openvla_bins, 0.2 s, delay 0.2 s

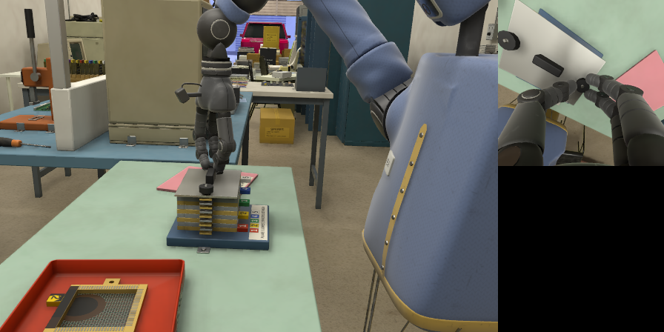R -70 -9 918, -3 96 29, -46 -27 85, 13, tips 0 -19 176, 15 17 177, -15 17 177. Base. Camera 379, 3 -96 -29

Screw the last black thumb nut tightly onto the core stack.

127 128 128 126 198 149 0 128 127 129 128 128 128 128 128 128 128 128 128
